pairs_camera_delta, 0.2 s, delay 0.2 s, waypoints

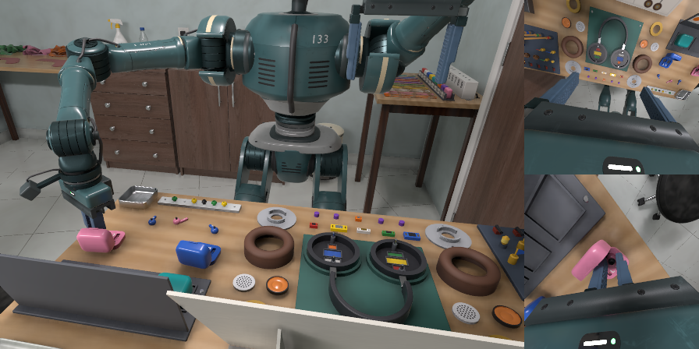R -333 120 706, -1 88 47, -78 -30 55, 16. L 187 -143 488, -1 88 47, -99 -9 15, 110. Base. Camera 1268, 1 -88 -47

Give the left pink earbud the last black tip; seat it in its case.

R: position x=+2 y=-12 z=-5 rotation rx=-0.3 ry=-0.1 rz=+0.2 grip=+4 | L: position x=+0 y=+0 z=+0 | base forward=+1 left=+0 turn_left=+0.0
